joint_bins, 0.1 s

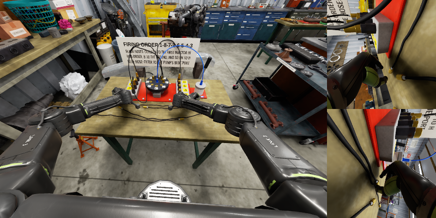R joints 68 11 -93 60 16 -90 48, 622 -202 19, -4 -77 -64, 100 -8 3, 14, tips 15 26 124, 15 68 125, 6 44 74, -10 40 66, -22 39 60. L joints 65 37 -85 76 11 -79 38, 620 368 40, 2 77 -64, -100 1 -3, 15, tips 15 -26 124, 15 -68 125, 6 -44 74, -10 -41 66, -21 -39 59. Torso joints 455. Base. Head 3 49. Camera 102 5 570, 65 4 -76, 6 -100 0

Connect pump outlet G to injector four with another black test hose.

129 127 128 124 129 130 127 39 128 128 128 128 128 128 128 128 128 128 128 128 128 128 128 128 128 128 128 128 128 128 39 128 128 128 128 128 128 128 128 128 128 128 128 128 128 128 128 128 128 128 128 128
